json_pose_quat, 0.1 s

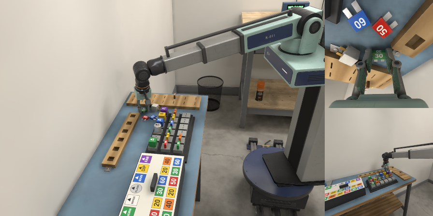R 809 102 843, 6 -17 -98, 95 31 1, 28. Base. Camera 709 1254 1588, 0 -84 -54, -100 3 -6
{"arm": {"position": [0.809, 0.102, 0.843], "rotation": [0.074, 0.584, 0.807, -0.050], "gripper": 0.028}, "base": [0.000, 0.000, 0.000]}

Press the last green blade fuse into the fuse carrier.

{"arm": {"position": [0.801, 0.109, 0.881], "rotation": [0.111, 0.534, 0.837, -0.050], "gripper": 0.000}}
